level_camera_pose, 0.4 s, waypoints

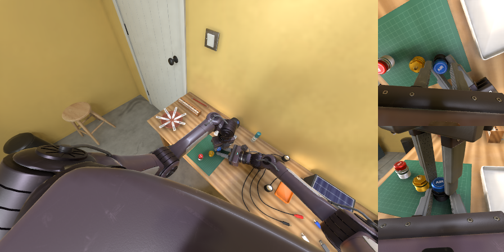R 185 718 309, -81 38 44, 48 0 88, 30. L 177 688 315, 0 100 0, 96 0 27, 35. Base. Camera 734, 0 82 57, 100 0 0
R546679327419538544548500588030 L544672329500600500596500527035 B500500500

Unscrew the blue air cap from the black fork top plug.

R546679327419538544548500588000 L544672329500600500581500442035
